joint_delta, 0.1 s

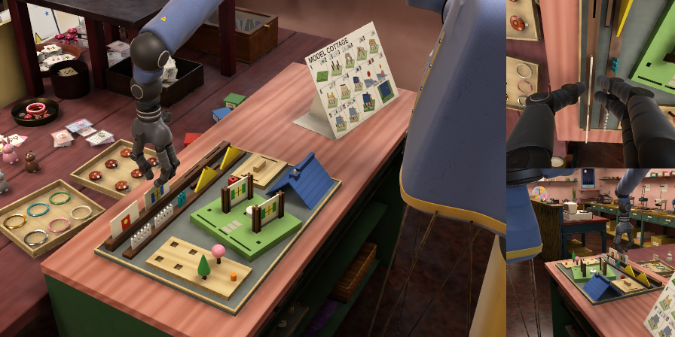R joints 101 8 -121 87 -61 12 0, 802 60 120, 0 0 -100, -98 19 0, 15, tips 0 -20 176, 15 18 178, -15 18 178. Torso joints 831. Camera 95 1303 1107, 27 -78 -57, -94 -33 0

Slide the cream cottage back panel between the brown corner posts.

R492498498496504494499494t500505498i500496499m500496499
